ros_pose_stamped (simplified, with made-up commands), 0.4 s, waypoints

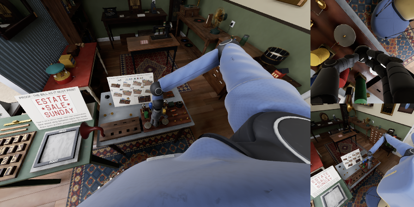R 485 -176 78, -3 3 -100, -60 80 4, 17, tips 0 -20 176, 15 21 178, -15 19 178. Base. Head -20 54. Camera 125 -31 889, 54 -20 -82, -34 -94 0
pose: {position: {x: 0.4849, y: -0.1756, z: 0.0780}, orientation: {x: 0.314, y: -0.949, z: -0.018, w: 0.008}}
gripper: {position: 0.0172}
thumb: {thumb_x: 0.0000, thumb_y: -0.0195, thumb_z: 0.1757}
index: {index_x: 0.0152, index_y: 0.0215, index_z: 0.1776}
middle: {middle_x: -0.0152, middle_y: 0.0189, middle_z: 0.1779}
base: {forward: 0.0000, left: 0.0000, turn_left: 0.000}
head: {pan: -0.350, tilt: 0.949}

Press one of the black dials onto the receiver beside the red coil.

pose: {position: {x: 0.5000, y: -0.1845, z: 0.1347}, orientation: {x: 0.315, y: -0.949, z: -0.018, w: 0.009}}
gripper: {position: 0.0392}
thumb: {thumb_x: 0.0000, thumb_y: -0.0315, thumb_z: 0.1757}
index: {index_x: 0.0152, index_y: 0.0306, index_z: 0.1775}
middle: {middle_x: -0.0152, middle_y: 0.0311, middle_z: 0.1775}
